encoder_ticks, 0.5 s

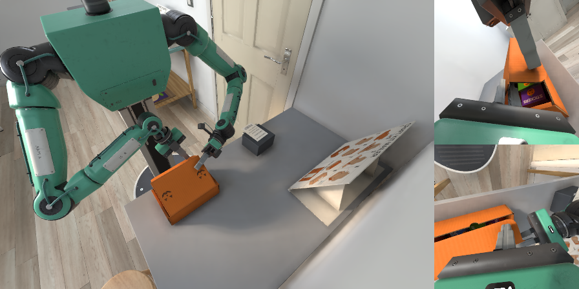R joints 40 22 -82 130 26 -89 91, 344 51 915, 28 36 -89, -12 93 34, 0. L joints 1 44 -41 118 100 -24 51, 415 64 906, 32 -92 -22, -56 1 -83, 7. Torso joints 729. Base. Camera 848 -106 1557, -56 35 -75, 58 81 -5
2501,2294,1114,3528,2343,1040,3080,0,2061,2554,1580,3386,3180,1771,2633,7,729,0,0,2048

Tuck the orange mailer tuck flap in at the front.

2495,2306,1100,3495,2294,1086,3059,0,2025,2535,1607,3378,3217,1763,2534,0,729,0,0,2048
